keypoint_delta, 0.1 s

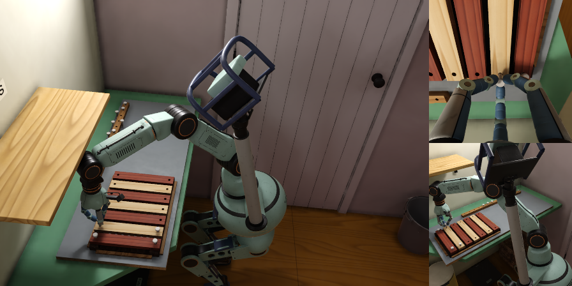R -332 1170 921, 3 100 -3, -55 -1 -83, 11, tips 0 -13 146, 12 7 147, -12 7 146. Base. Camera 1262, 4 65 76, 100 -6 0

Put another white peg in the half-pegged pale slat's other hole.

R500511500494500491506500509t500510495i488493493m511493494 B500500500
